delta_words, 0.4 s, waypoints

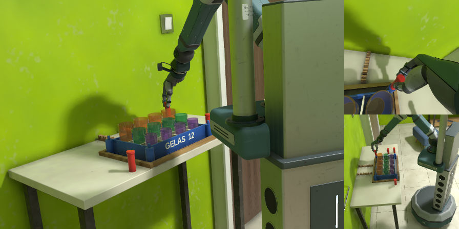R -46 293 1494, -21 97 -12, -23 7 97, 15, tips 15 30 125, 21 60 126, 4 61 125. Base. Camera 411, -2 22 98, 100 8 0

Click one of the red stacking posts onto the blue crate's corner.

R right 3 down 5 near 4 tipaway 4 cw 1 tipleft 3 close 15t502511498i499492497m501498500
